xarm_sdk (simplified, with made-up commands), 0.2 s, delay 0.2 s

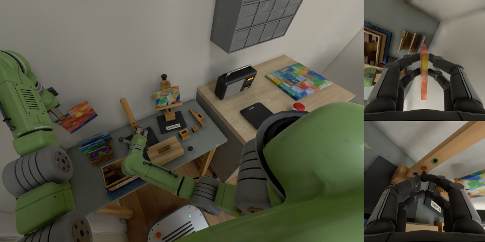R 582 -35 105, 85 -30 -44, 17 -63 75, 10, tips 18 -13 146, 18 13 146, -18 6 143, -18 -5 143. L 667 231 304, 11 4 -99, 92 38 12, 10, tips 19 12 146, 18 -14 146, -18 -13 146, -18 13 146. Base. Camera 99 -33 792, 52 -28 -81, -47 -88 0
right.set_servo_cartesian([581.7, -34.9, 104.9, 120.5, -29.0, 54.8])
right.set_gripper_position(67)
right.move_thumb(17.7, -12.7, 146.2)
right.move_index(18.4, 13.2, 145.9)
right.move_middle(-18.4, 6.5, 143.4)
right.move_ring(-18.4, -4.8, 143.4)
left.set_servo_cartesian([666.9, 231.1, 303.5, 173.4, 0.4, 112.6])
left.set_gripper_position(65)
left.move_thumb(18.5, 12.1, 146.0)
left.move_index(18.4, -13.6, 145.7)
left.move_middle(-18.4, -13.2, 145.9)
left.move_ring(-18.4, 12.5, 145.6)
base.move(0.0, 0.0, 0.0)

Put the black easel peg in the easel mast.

right.set_servo_cartesian([584.8, -34.9, 104.4, 120.5, -29.1, 54.8])
right.set_gripper_position(0)
right.move_thumb(18.0, -0.1, 140.6)
right.move_index(20.4, -4.8, 137.9)
right.move_middle(-18.4, -4.1, 138.3)
right.move_ring(-18.4, 5.3, 138.4)
left.set_servo_cartesian([666.9, 231.1, 303.7, 173.4, 0.4, 112.6])
left.set_gripper_position(0)
left.move_thumb(18.5, -7.7, 136.2)
left.move_index(18.9, 15.5, 130.0)
left.move_middle(-18.4, 17.7, 128.0)
left.move_ring(-18.4, -14.6, 130.6)
base.move(0.1, -0.1, 0.0)
